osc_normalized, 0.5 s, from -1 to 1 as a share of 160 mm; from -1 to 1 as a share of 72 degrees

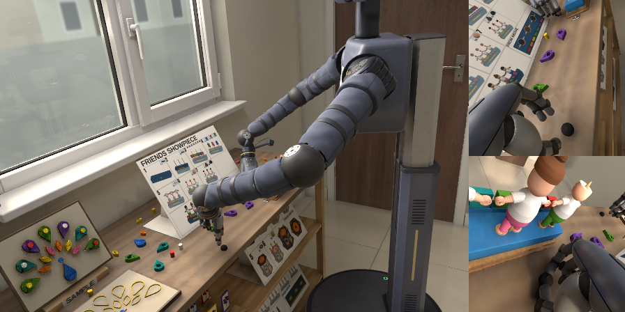R 457 -134 740, 0 0 -100, -26 97 0, 7, tips 18 32 106, 18 63 108, 6 45 63, -10 41 57, -22 41 51. L 514 279 787, 0 0 -100, -26 97 0, 32, tips 14 -23 125, 24 -71 125, 6 -70 125, -10 -40 66, -21 -39 60. Base. Camera 210 1237 1443, 21 -91 -36, -98 -19 -10

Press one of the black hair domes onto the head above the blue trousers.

[0.000, -0.002, 0.082, 0.000, 0.000, 0.000, 1.00, 0.000, 0.000, 0.000, 0.000, 0.000, 0.000, 0.000, 0.000, 0.000, -0.005, 0.008, -0.009, 0.000, 0.000, 0.000, 0.000, 0.000, 0.000, 0.000, 0.000, 0.000, 0.32, 0.000, 0.000, 0.000, 0.000, 0.000, 0.000, 0.000, 0.000, 0.000, 0.000, 0.000, 0.000, 0.000, 0.000, 0.000, 0.000, 0.000, 0.000]
